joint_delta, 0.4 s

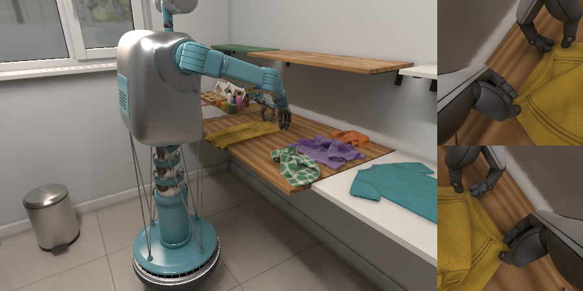R joints 78 9 -103 48 63 -36 41, 643 -71 796, -4 -1 -100, 96 29 -4, 16, tips 15 31 124, 21 62 125, 4 61 126. L joints 81 7 -112 46 71 -32 41, 647 71 797, -3 1 -100, -95 30 4, 14, tips 15 -32 124, 21 -61 126, 4 -61 125. Torso joints 315. Base. Camera -348 -1116 1328, 45 79 -41, 87 -50 -2

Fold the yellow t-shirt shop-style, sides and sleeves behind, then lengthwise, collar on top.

R500514496527479498526487t500506500i500492500m500491499 L512511474531489507537487t500494500i500510499m500508500 B500500500
